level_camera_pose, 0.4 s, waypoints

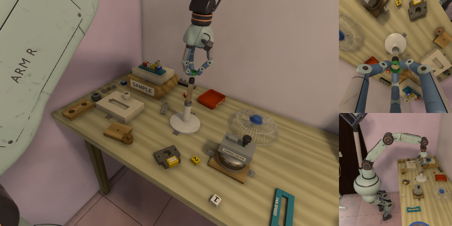R 104 279 590, 1 100 0, -94 1 34, 23, tips 0 -19 146, 16 9 147, -17 10 146. Camera 529, 5 63 78, 100 -7 0
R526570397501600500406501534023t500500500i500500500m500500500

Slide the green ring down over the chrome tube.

R526585397501600500406501534008t500507497i491493495m508495496
